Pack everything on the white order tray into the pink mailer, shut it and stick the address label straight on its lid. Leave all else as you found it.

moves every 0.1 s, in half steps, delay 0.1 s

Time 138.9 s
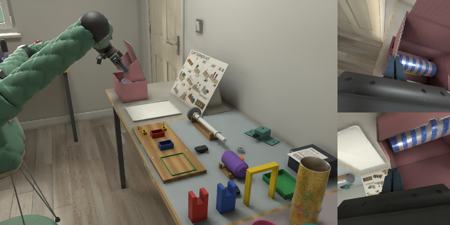C524 R440615659559578520471497596002e429534528 L420615711565571528542498409002e263599721

R484536492511500466500 L486538492512500468500
R486534492510500468500 L488536493511500470500
R489530494510500474500 L489532494510502474500
R493524495508500479500 L493526495508502479500
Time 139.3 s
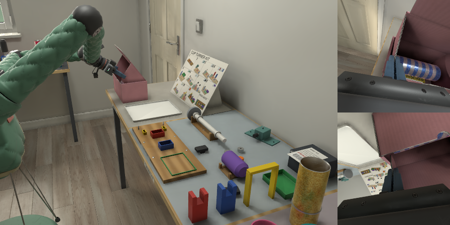C524 R437623657577558526471496595002e422530535 L417624709581548534541496409002e250607718

R495512496504500489500 L495514496
hold
R499498497
L499498497499500502500
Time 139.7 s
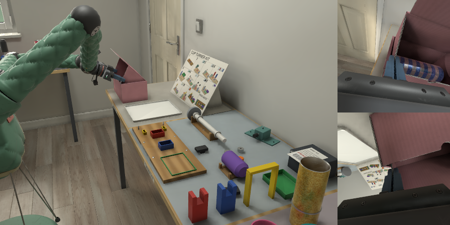C524 R436627657583548529470495595002e420530539 L416627709585538535540495408002e246609717

hold
hold
R499498497500500500514
L499498497
hold
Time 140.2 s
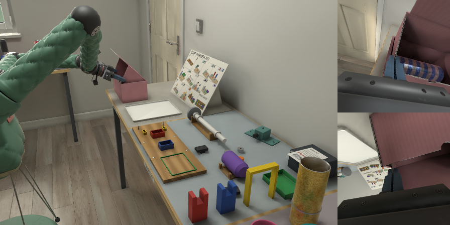C524 R436627657583548529470495595002e420530539 L416627709585538535540495408002e246609717

hold
R494494498
R472482489e486492510
R451466482497498501500
